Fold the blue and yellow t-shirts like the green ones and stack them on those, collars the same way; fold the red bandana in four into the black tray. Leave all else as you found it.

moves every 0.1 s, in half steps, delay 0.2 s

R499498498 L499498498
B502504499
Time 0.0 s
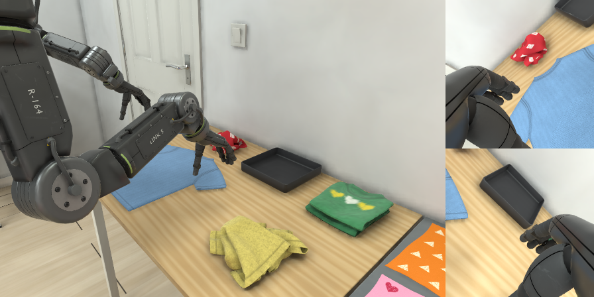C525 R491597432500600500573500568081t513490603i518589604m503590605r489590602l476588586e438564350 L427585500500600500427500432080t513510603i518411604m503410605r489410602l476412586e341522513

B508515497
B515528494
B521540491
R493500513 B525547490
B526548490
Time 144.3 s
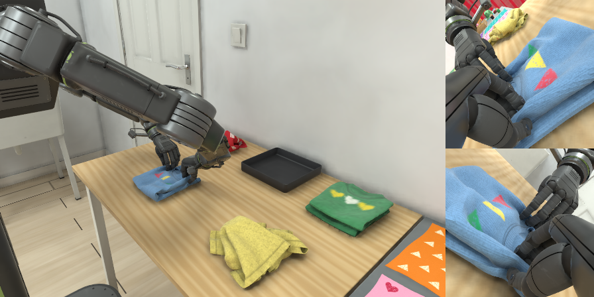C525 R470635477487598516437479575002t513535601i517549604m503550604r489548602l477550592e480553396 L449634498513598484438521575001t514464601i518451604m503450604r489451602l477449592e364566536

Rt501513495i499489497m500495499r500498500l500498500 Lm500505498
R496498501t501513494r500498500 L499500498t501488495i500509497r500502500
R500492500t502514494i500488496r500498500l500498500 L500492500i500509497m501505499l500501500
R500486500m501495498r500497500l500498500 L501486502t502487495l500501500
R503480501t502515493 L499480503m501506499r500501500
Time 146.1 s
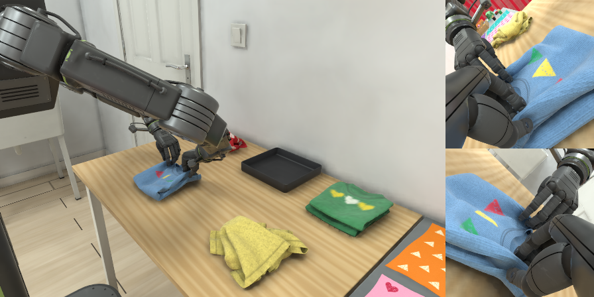C525 R471630478487598516437479575001t513535602i517548605m503548605r489543603l477545592e482551395 L449629499513598484438521575000t514464602i518451605m503452605r489456603l477455592e364563538

R499522498r500499500 L501492502
R499522498m501494498 L500492500
R499522498 L501492502
R499516498 L504494505
L509496508
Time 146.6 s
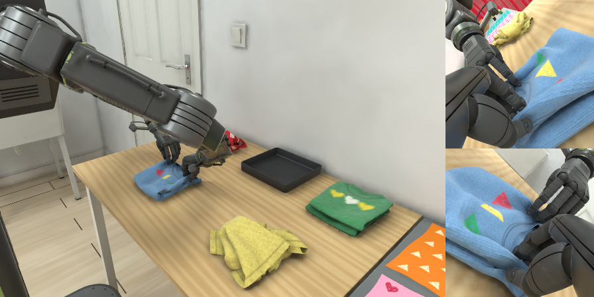C525 R471634478486598516437479575001t514535603i519548605m503548605r489543603l477544592e480553396 L450628499513598484438521575000t514464602i518451605m503452605r489457603l477455592e364563538

Rt501517493 L514498510
L516500512
L517500514
Ri498486495m500494497l500499500 L517500514
Rt501517492r500499500 L519498513
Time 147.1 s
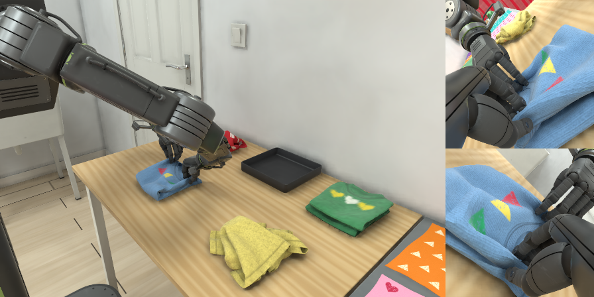C525 R471635478487598516437479575001t514535603i519549605m504548605r489542603l477544592e480555396 L452628501513598484438521575000t514464602i518451605m503452605r489457603l477455592e365563538

L516500512
L513508509
L508516506e515504489
Rm500494497 L506522505e515506487
L503522503e513508488
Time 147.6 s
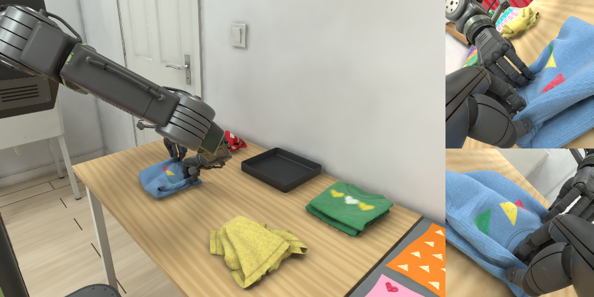C525 R471635478487598516437479575001t514535603i518549606m504548605r489542603l477543592e480555396 L456629503513598484438521575000t514464602i518451605m503452605r489457603l477455592e369563536

L500516500e510506491
hold
L498504501
hold
hold
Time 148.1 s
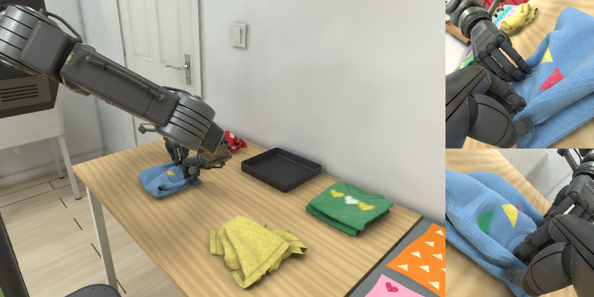C525 R471635478486598516437479575001t514535603i518549606m503548605r489542603l477543592e480554396 L456632504513598484438521575000t514464602i518451605m503452605r489457603l477455592e370565534

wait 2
L498498501500502500500t500490496i499508497m501504498r500498500l500498500
L496500501500504500500t499501500i499502499m501499500r500494500l499494500
Lt499508502i500498500m501497500r501493500l500492500
L496500501500504500500t499512502i500495500m500494500r500491500l500493500
L496498499500504500500i500496500m500496500r500495500l501495500
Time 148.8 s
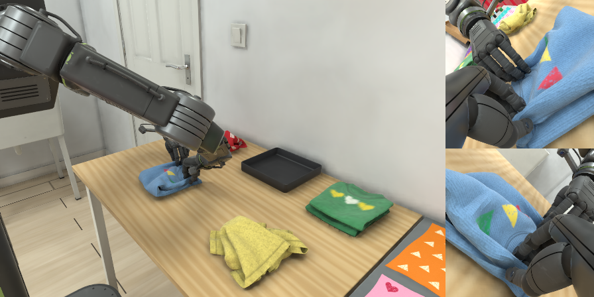C525 R471635478486598516437479575001t514535603i518548606m503548605r489542603l477543592e480555396 L456632504513598484439521576001t514465602i517450605m503451605r489453602l476452592e371565534

L496498499500504500500t499510501i500493500m500493500r500493500l500493500
L494500500500504500500t500503500i500498500m500497500r500497500l500496500
L494500502500504500500t500506500i500494500m500494500r500493500l500493500
L496500501500506500500t500502500i500498500m500498500r500497500l500497500
L496500501t500506500i500494500m500494500r500493500l500493500
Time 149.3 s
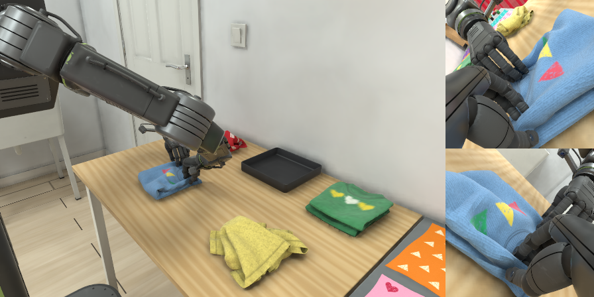C525 R471635478486598516437479575001t514535603i518548606m503548605r489542603l477543592e480555396 L456633504513598484441521578021t513477604i518444605m504444605r489444602l477443592e371565534

L496500501500506500500t500502500i500498500m500498500r500498500l500497500
Lt500507500i500493500m500493500r500493500l500493500
L496500499500504500500
L496502499
L496506499
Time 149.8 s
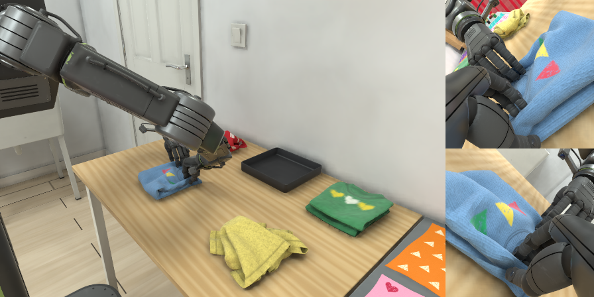C525 R471635478486598516437479575001t514535603i518548606m503548605r489542603l477543592e480554396 L455633505512598483443521580034t512484604i518437605m503437605r489437603l477435592e371565534

L495508497
L497508497
L497508497
L497508499
hold
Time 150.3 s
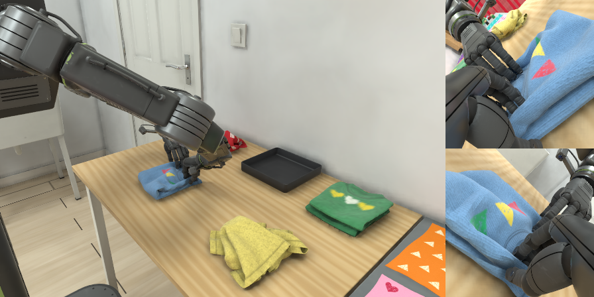C525 R471635478486598516437479575001t514535603i518548606m503548605r489542603l477543592e480554396 L455634504512598483444521580040t512487604i518434605m503434605r489434602l477432592e371566533

L497504499
hold
hold
hold
Rt502520491i498485494m500493497 L497502499
Rt502521490i498484493 L499504498t500498500i500502500m500502500r500503500l500502500
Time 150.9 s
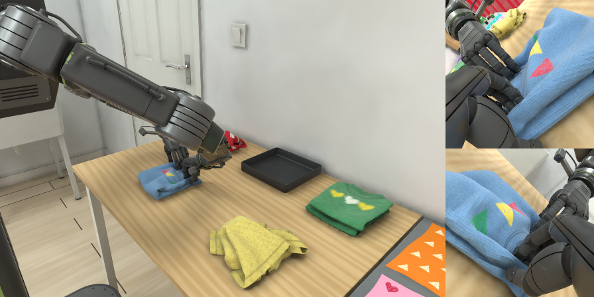C525 R471635478486598516437479575001t514535603i518548606m503548605r489542603l477543592e480554396 L455635504512598483444521580040t512487604i518434605m503434605r489434602l477432592e372566532

Rt502521489 L499504498497500499500t501493499i500503500m500501500r500506500l500505500
Rt503522489i501483493m501492496l500499500 L499502498497500497500t500498500i500502500m500502500r500503500l500502500
L499502498t500497500r500504500l500505500
L501502497497500497500t500491499i500505500m500503500r500503500
Rr500499500 L501502497495500497500t501482496i500509499m500505499l500504500
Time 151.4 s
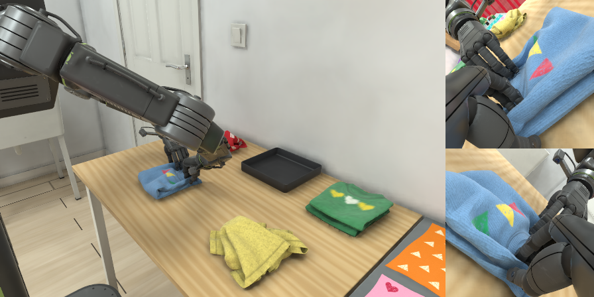C525 R471635478487598516437479575000t514535603i518548606m503548605r489542603l477543592e480555396 L455636504512598482444522580034t513483604i518436605m504436605r489438603l477436592e372567532

L501502496494500495500t501481495i500510498m500506499r500503500
L501500496494500495500t502480493i500513497m500508498r500504500l500504500
L499500496494500495500t502485494i500512497m500508498r500505500l500505500
L499500496r500505500l500505500
L499500498497500497500t501492497i499510497m500505499r500504500l500504500
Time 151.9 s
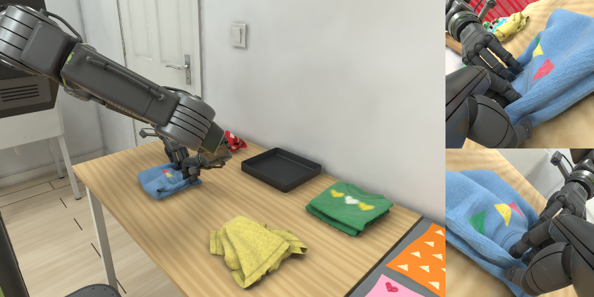C525 R471635478487598517437479575000t516535603i523548606m504548605r489541603l477542592e480554396 L455636503514597479445526579006t514463599i518446604m504443604r489443603l477441592e372568531

L501500497497500497500t501491497m500505499r500503500l500503500
L501500497494500495500i499511497m500505499r500503499l500503500
Lt501490496m500505499r500503499
L499500498495500497500t501490496i500512497m500506499l500502500
L499500498497500497500t501489495i500513496r500503500l500502500
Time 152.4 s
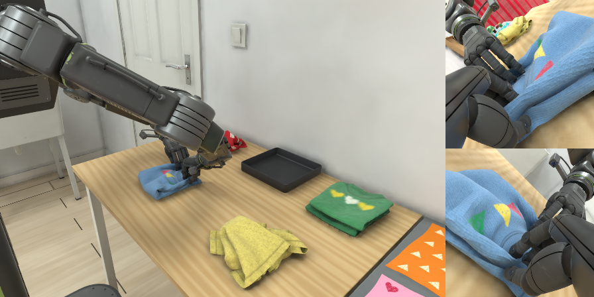C525 R471635478487598517437479575000t516535603i523548606m504548605r489541603l477542592e480554396 L456636503517596476445530578002t515462600i517447604m503447604r489448602l476447592e372569529

L501502496496500495500t501488495m500506499l500502500
L501502496496500495500t501487494i499514495m500506498r500503500l500502500
L501502496495500497500
Lm501506498r500503500l500502500
L499498498
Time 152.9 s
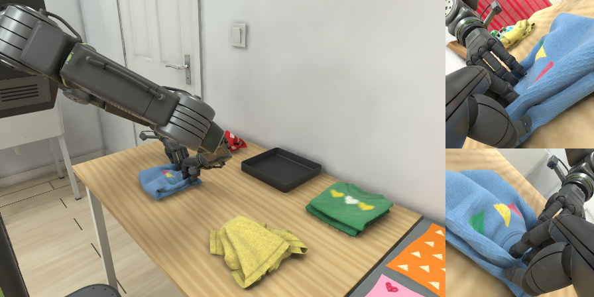C525 R471635478487598517437479575000t515535603i523548606m504548605r489541603l477542592e480554396 L456636502519594473446533578001t515462600i517447605m503448605r489451602l476450592e372570528

R497494499 L499492498502498499500m501506498
R497488499 L497484499503498501500t501486494
R497482499 L496476499505498503500
R499478498 L494472500505498503500i500515495m500507497
R499476498 L494470502505496503500t501486493r501502499l501501500
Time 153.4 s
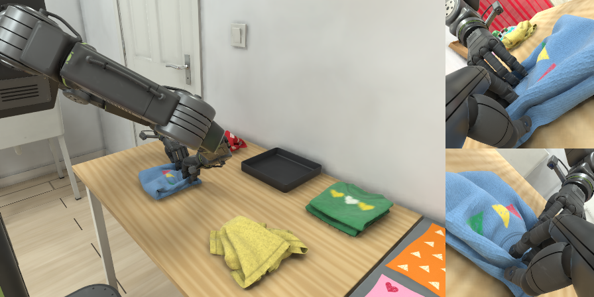C525 R471635478487598516437479575000t516535603i523547606m504548605r489541603l477542592e480554396 L456636502519594473446533577001t514462600i517448605m504449605r489452603l476451592e371570529

R499474498 L494472500505496503500
R497474499e510480499 L494472502505496503500
R497476499 L494472500503498503500i500516494r500502500l500501500e496478522
L494480500503498503500
R499490498 L496488499t501485492
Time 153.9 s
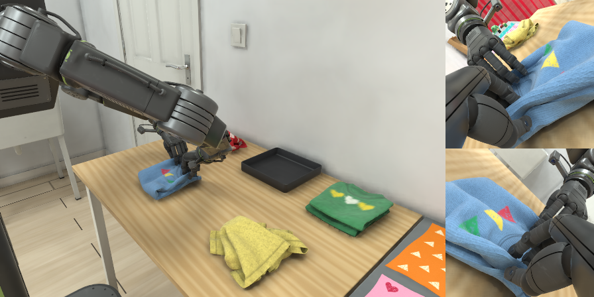C525 R471630478487598516437479575000t515535603i523547606m504548605r489541603l477542592e481551395 L456630502518596477443529577000t514462601i517448605m504449605r490453602l477452592e368567533

Lm500507497
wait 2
Lr500502499
R497496499 L497494499
R494480494506500494500 L494480494506498494500
R490464488511500488500 L488462487513496488500
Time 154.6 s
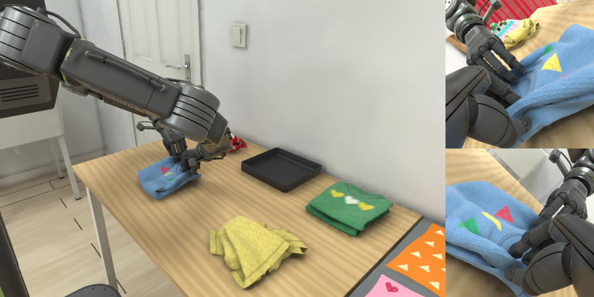C525 R471628477487598516437479575000t515535603i523547606m504548605r489541603l477542592e482549394 L455628502517596478442528577000t514462601i517448605m503450605r489453603l477453592e368565535

R486448483516500483500 L481448481518496484500
R483442480519500480500 L476442478521496481500
R483440480521500479500 L476440476521496481500
R483440480521500479500 L476438476521496481500
R485440479519500480500 L478438475519496481500
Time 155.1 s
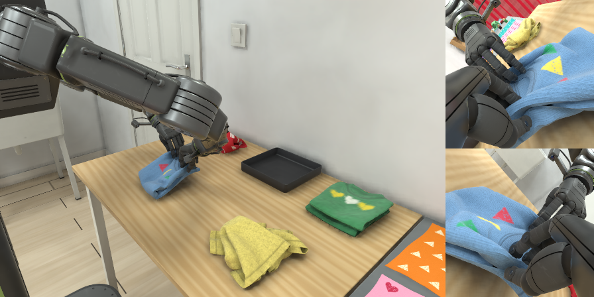C525 R470622476495597523436479574000t515535603i523547606m504548605r489541603l477542592e483545388 L453622501524596487443525578000t514462601i517448605m503450605r489454603l477453592e363561540

R487438477519500481500e500460454 L479438473519496481500
R488438476519498481500e498460454 L482438470517496482500
R490438474518498484500 L486436469517494482500
R492438473516498485500 L488436468516494483500
R494436473516500485500 L492436467516494483500
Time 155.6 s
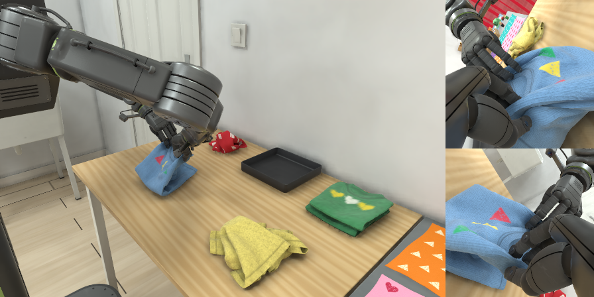C525 R468610472508593536433479571000t515535603i523547606m504548605r489541603l477542592e484537377 L450610496536593501443521580000t514462601i517448605m503450605r489454603l477453592e357555545

R495436470516500485500 L492436467516494483500
R495438470516500485500 L494436468516494483500
R499440469516500483500 L496438466516494483500
R501444468514500485500 L500442465516494485500
R508448466511500488500 L507448462513494488500
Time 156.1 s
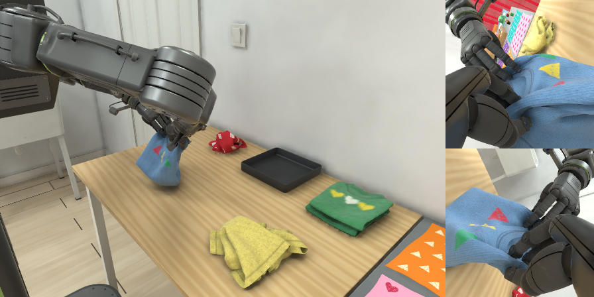C525 R468598467518587546430479568000t515535603i523547606m504548605r489541603l477542592e481530366 L448598490546588512443519580000t514462601i517448605m503450605r489454603l477453592e354558544

R513454462508500493500 L515454460507494489500
R521462458507502496500 L521462458504496492500
R526468456505502496500 L526468456502496493500
R530470455505502496500 L528470454503498495500
R531470457505502496500 L528470454503498495500
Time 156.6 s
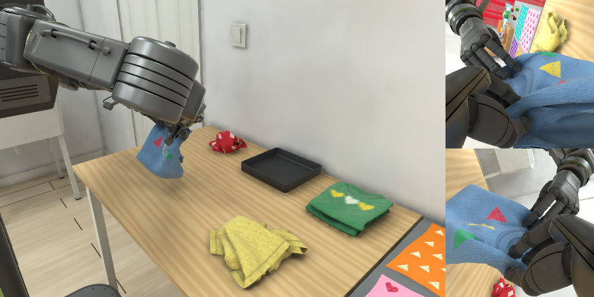C525 R469589461525582552429479567000t515535603i523547606m504548605r489541603l477542592e475526355 L450588484552583520441518579000t514462601i517448605m503450605r489454603l477453592e358562541

R531470457 L528470454503498495500e557508474
R529472458504502499500 L526472456502498493500e553506475
R520480469504502499500 L519480467
R511488482
hold
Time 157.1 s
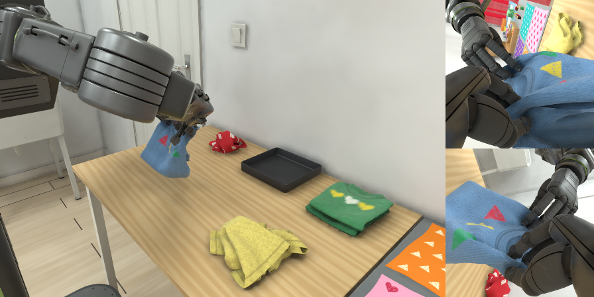C525 R476582451527580554429478567000t515535603i523547606m504548605r489541603l477542592e469522347 L457582474555580523441519578000t514462601i517448605m503450605r489453603l477453592e368564535

hold
hold
hold
hold
hold
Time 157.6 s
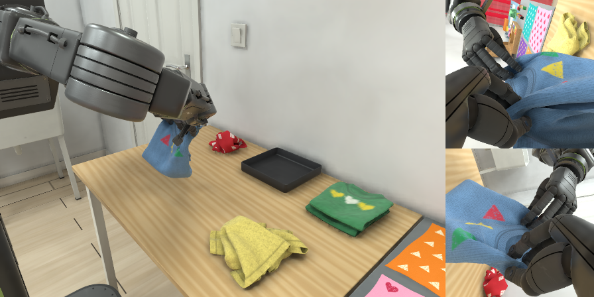C525 R478581449528579555430478568000t515535603i523547606m504548605r489541603l477542592e467521345 L458581472556580523441519578000t514462601i517448605m503450605r489453603l477453592e371565534

hold
hold
hold
hold
hold
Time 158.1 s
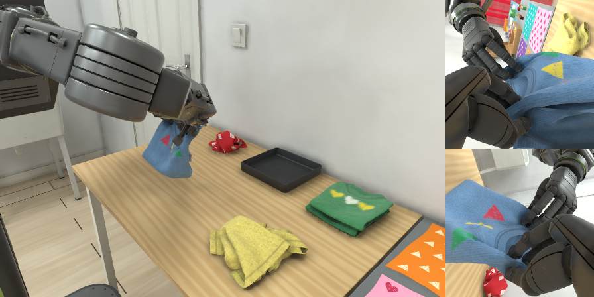C525 R478581449528579555430478568000t515535603i523547606m504548605r489541603l477542592e467521345 L458581472556580523441519578000t514462601i517448605m503450605r489453603l477453592e371565534

hold
hold
hold
hold
hold
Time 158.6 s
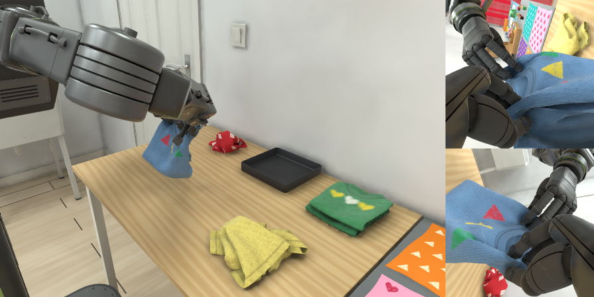C525 R478581449528579555430478568000t515535603i523547606m504548605r489541603l477542592e467521345 L458581472556580523441519578000t514462601i517448605m503450605r489453603l477453592e371565534

hold
hold
hold
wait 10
R490516503496500501500 L491516505499500503500
R483534507494500502500 L484534509497500505500
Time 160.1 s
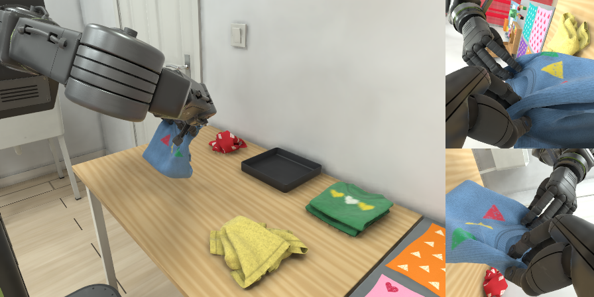C525 R478581449528579555430478568000t515535603i523547606m504548605r489541603l477542592e467521345 L458581472556580523441519578000t514462601i517448605m503450605r489453603l477453592e371565534

R478550511493498504500 L478548511496502508500
R476556512493498504500 L477554513496502508500
R474558512493498504500 L476558512495502506500
R476556512493496504500 L475558514495502506500
R479556513493496504500e525518534 L479558513496502508500
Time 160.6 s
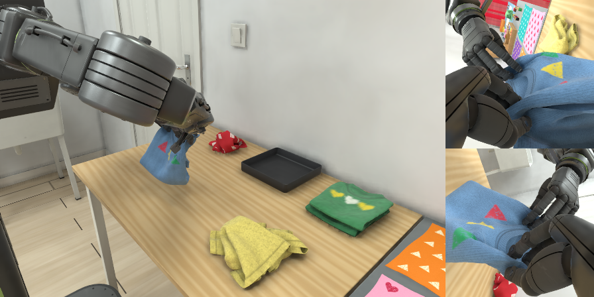C525 R476588450526581553430478568000t515535603i523547606m504548605r489541603l477542592e469524348 L456587473554582521441519578000t514462601i517448605m503450605r489453603l477453592e367566535

R482554516493496504500 L482556516496502508500
R491550519492498507500 L492554521492502509500
R499548523488500510500 L501552525491502511500
R508546527487500512500 L509548531489502512500
R515542529487500512500 L516546533487500512500
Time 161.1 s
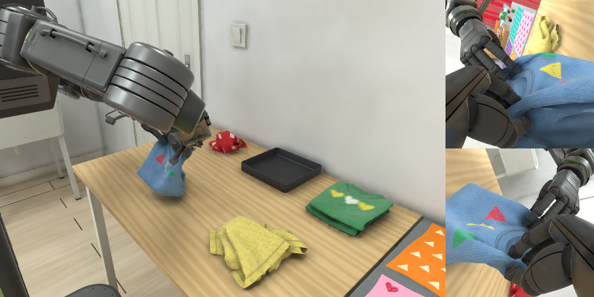C525 R472600454521585549429479568000t515535603i523547606m504548605r489541603l477542592e474528354 L453600477549585517441518579000t514462601i517448605m503450605r489453603l477453592e361567535

R518542530487500512500 L521544533486500515500
R518540530487500512500 L521544535486500515500
R518540530487500512500 L523544533488500514500
R518538530487500512500 L521544533487500512500
R517536526487500512500 L520544531485500513500
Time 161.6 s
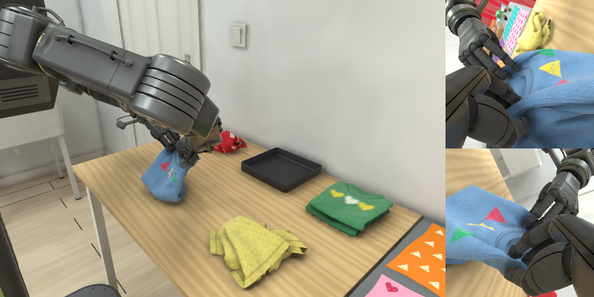C525 R475608459514590542431478569000t515535603i523547606m504548605r489541603l477542592e479533364 L456608482542590510440519577000t514462601i517448605m503450605r489454603l477453592e363564537

R515534522487500512500 L519544528486500515500
R512532519487502512500 L520544523484500517500
R512530517489500512500 L520544523484502517500
R512530517488500510500e510514547 L520544523484502515500
R512530517488500510500 L519544521486502515500
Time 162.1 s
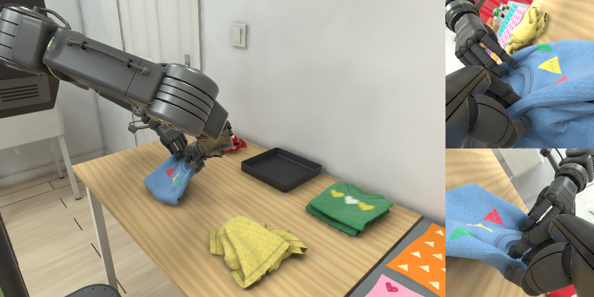C525 R479616464505594534433478571000t515535603i523547606m504548605r489541603l477542592e482538373 L460619487531595500438520576000t514462601i517448605m503450605r489454603l477453592e370560538

R512530517488500510500 L519544521486502515500
R512528517489500512500 L519544519484502517500
R512528517489500512500 L519544519484502517500
R509526516488500510500e498528540 L515542516484502515500
R505520511492500507500 L512530511
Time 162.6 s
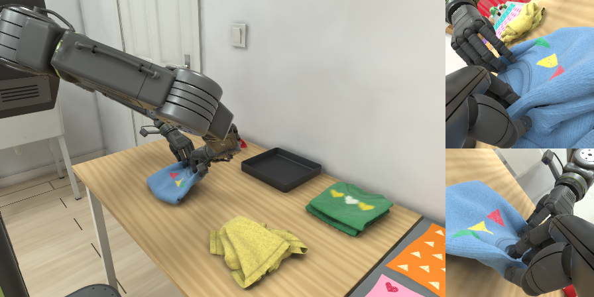C525 R481622466498596527435478572000t515535603i523547606m504548605r489541603l477542592e484541382 L464627491521597491437520575000t514462601i517448605m503450605r489453603l477453592e376561534

hold
hold
hold
L496500501
hold
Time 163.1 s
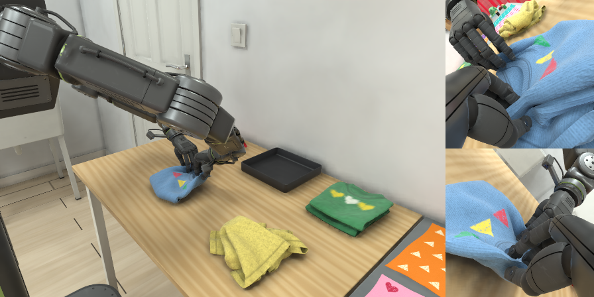C525 R482626468493597522436478574000t515535603i523547606m504548605r489541603l477542592e483545387 L466633493514598484436521574000t514462601i517448605m503450605r489453603l477453592e380565528

hold
Lt501485493
L496498501t501486494i500515495
L494498502t500491496i500512496m500505498r500500499l500499500
L495498504t499503501i501504499m500501500r500496500l500495500
L495498504t498512503i501499500m500497501r500493500l499492500
L495498504t498512503m500498500l500494500
Lt498515502i500495500m500494500r500493499l500493500
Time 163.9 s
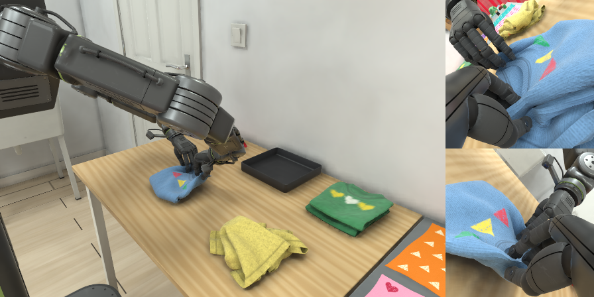C525 R482626468493597522436478574000t515535603i523547606m504548605r489541603l477542592e483545387 L466633493514598484436521574001t514463602i517448606m503449605r489452602l477452592e380565529

L494496502t499506501i500498500m500498500r500498500l500498500
L494496502t500507500i500494499m500494500r500494500l500493500
L495496504t501501500i500498500m500499500r500498500l500498500
Rm500491496 L495498504t501505500i500494500m500494500r500494500l500493500
L495498504
